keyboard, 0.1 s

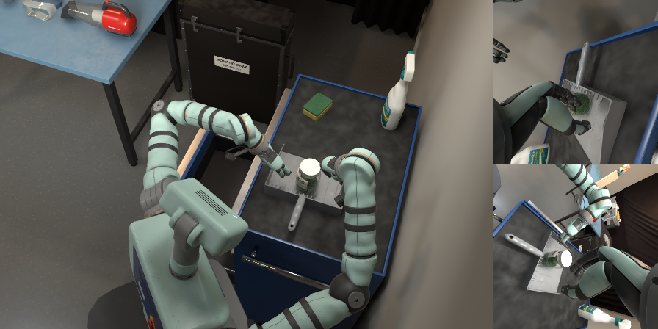R 245 1075 698, 33 93 15, -65 11 75, 27, tips 13 19 104, 18 59 105, 4 59 105. L 103 1232 826, 23 94 27, -77 1 64, 30, tips 13 -18 105, 18 -60 106, 4 -62 106. Camera 2280, 1 82 57, 100 -1 0

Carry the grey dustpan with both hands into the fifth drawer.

R> d9 f21 w8 i1 q2 j2 L> f4 w11 k1 q3 j2 x7 thumb 0 -4 -1 index 0 4 -1 middle 0 -1 -1
